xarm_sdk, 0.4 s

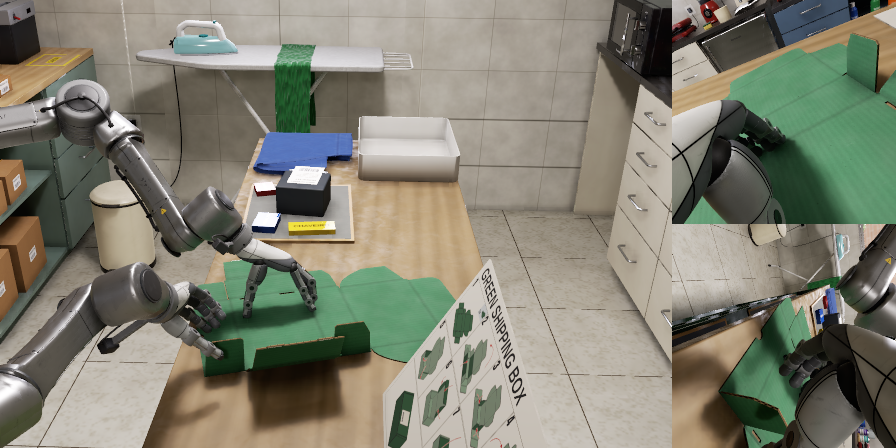R 663 -121 78, 62 1 -79, -2 100 0, 72, tips 12 8 134, 25 99 136, 6 93 135, -11 94 131. L 804 39 17, 4 -20 -98, -100 -2 -3, 104, tips 9 12 132, 25 -112 135, 6 -113 135, -11 -113 131. Base. Camera 627 -1157 792, 21 87 -44, 97 -23 1
right.set_servo_cartesian([662.7, -121.0, 77.5, 179.8, 38.1, -179.2])
right.set_gripper_position(587)
right.move_thumb(11.6, 7.7, 133.9)
right.move_index(24.8, 98.5, 135.8)
right.move_middle(6.4, 92.5, 135.5)
right.move_ring(-11.4, 93.7, 131.5)
left.set_servo_cartesian([803.8, 39.4, 17.5, -178.1, -11.6, -89.1])
left.set_gripper_position(850)
left.move_thumb(8.6, 11.7, 131.9)
left.move_index(24.9, -112.4, 134.9)
left.move_middle(6.5, -112.7, 135.2)
left.move_ring(-11.3, -113.4, 131.3)
base.move(0.0, 0.0, 0.0)

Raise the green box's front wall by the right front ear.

right.set_servo_cartesian([683.3, -117.5, 55.9, 179.5, 38.3, -179.3])
right.set_gripper_position(491)
right.move_thumb(12.9, 14.0, 133.9)
right.move_index(24.8, 94.5, 135.8)
right.move_middle(6.4, 84.5, 135.5)
right.move_ring(-11.4, 85.6, 131.5)
left.set_servo_cartesian([802.4, 39.1, 5.4, -178.1, -11.9, -89.3])
left.set_gripper_position(762)
left.move_thumb(9.7, 5.5, 133.5)
left.move_middle(6.5, -107.1, 137.1)
left.move_ring(-11.3, -113.2, 131.3)
